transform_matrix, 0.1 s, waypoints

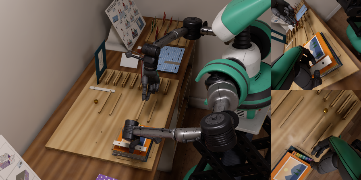R 387 183 951, -21 67 -71, 17 -69 -70, 15, tips 15 32 124, 24 62 126, 6 62 125, -10 40 66, -21 39 60. L 310 414 875, 15 4 -99, -29 96 0, 8, tips 17 -30 107, 18 -62 108, 6 -44 66, -10 -42 59, -22 -41 53. Base. Camera -207 1284 1923, 41 -69 -60, -86 -51 0
right matrix: 0.963 0.175 -0.207 0.387 0.270 -0.692 0.670 0.183 -0.026 -0.701 -0.713 0.951; gripper: 0.015; thumb: 0.015 0.032 0.124; index: 0.024 0.062 0.126; middle: 0.006 0.062 0.125; ring: -0.010 0.040 0.066; little: -0.021 0.039 0.060
left matrix: -0.946 -0.290 0.146 0.310 -0.286 0.957 0.042 0.414 -0.152 -0.002 -0.988 0.875; gripper: 0.008; thumb: 0.017 -0.030 0.107; index: 0.018 -0.062 0.108; middle: 0.006 -0.044 0.066; ring: -0.010 -0.042 0.059; little: -0.022 -0.041 0.053
base: 0.000 0.000 0.000

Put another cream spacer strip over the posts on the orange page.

right matrix: 0.963 0.175 -0.207 0.387 0.270 -0.692 0.670 0.184 -0.026 -0.701 -0.713 0.951; thumb: 0.014 0.031 0.124; index: 0.024 0.061 0.125; middle: 0.006 0.062 0.126; ring: -0.010 0.040 0.065; little: -0.021 0.040 0.059
left matrix: -0.945 -0.293 0.145 0.310 -0.289 0.956 0.042 0.414 -0.151 -0.002 -0.989 0.862; gripper: 0.000; thumb: 0.017 -0.034 0.104; index: 0.019 -0.057 0.105; middle: 0.006 -0.045 0.065; little: -0.022 -0.042 0.052
